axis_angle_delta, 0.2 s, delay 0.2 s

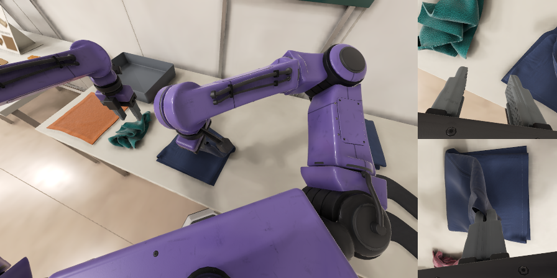R 342 -63 1036, 20 -16 -97, -73 63 -26, 2. L 548 154 1013, 0 0 -100, -34 -94 0, 51. Base. Head -17 57. Camera 117 -21 1414, 52 -16 -84, -29 -96 0

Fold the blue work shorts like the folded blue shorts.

right position: 5.0 -4.2 3.1; rotation: -0.70 0.25 0.67 0.6; gripper: 0.0
left position: 0.0 0.0 0.0
base: 0.0 0.0 0.0
